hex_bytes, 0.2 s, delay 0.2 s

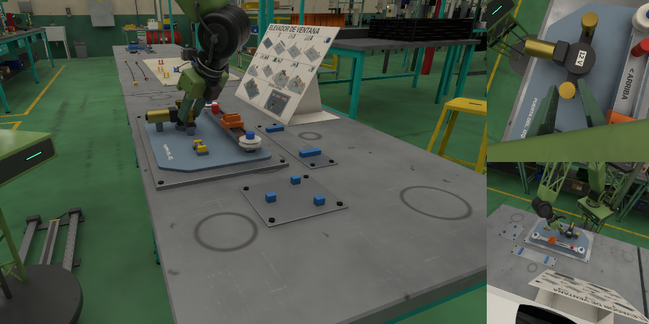R -141 236 781, -43 84 34, 62 0 78, 35. Base. Camera 301, 0 42 91, 100 1 0

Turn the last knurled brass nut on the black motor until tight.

7F18007F18065D0809AAB800800800
